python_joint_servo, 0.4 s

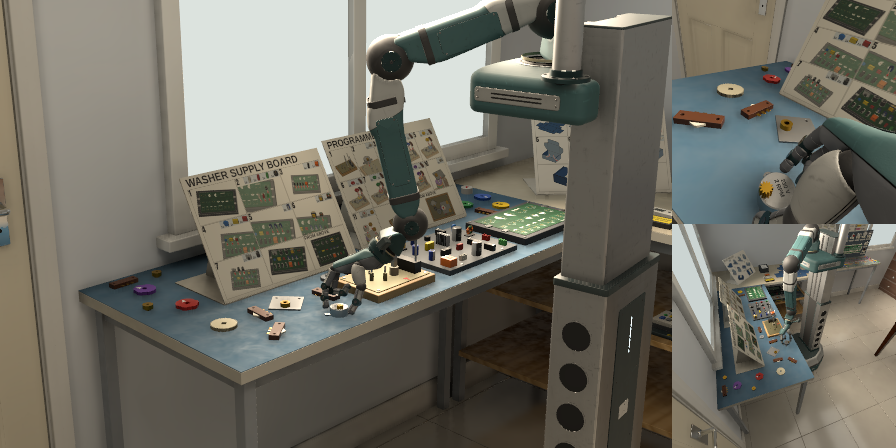R joints -39 100 94 -59 41, 376 301 800, -6 46 -88, 99 13 0, 32, tips 15 15 124, 15 79 125, 6 43 74. Torso joints 942. Base. Camera -871 1857 1625, 60 -74 -31, -78 -63 -1
arm.servo_j([-0.682, 1.744, 1.636, -1.028, 0.720])
arm.gripper.move(0.032)
arm.move_thumb(0.015, 0.015, 0.124)
arm.move_index(0.015, 0.079, 0.125)
arm.move_middle(0.006, 0.043, 0.074)
torso.move(0.942)
base.move(0.000, 0.000, 0.000)

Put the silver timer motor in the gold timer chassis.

arm.servo_j([-0.676, 1.792, 1.616, -1.118, 0.848])
arm.move_middle(0.006, 0.044, 0.073)
